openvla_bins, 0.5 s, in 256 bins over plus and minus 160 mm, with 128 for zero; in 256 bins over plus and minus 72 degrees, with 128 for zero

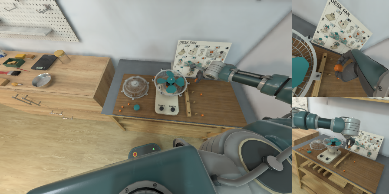R 370 -124 697, 2 49 87, 40 -80 44, 21, tips 15 27 125, 24 63 125, 6 64 125, -10 43 56, -22 42 51. Base. Head -14 60. Camera 724, 0 -49 -87

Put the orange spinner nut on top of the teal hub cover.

59 113 90 128 110 97 17 128 128 128 128 128 128 128 128 128 128 128 128 128 128 128 128 128 128 128 128
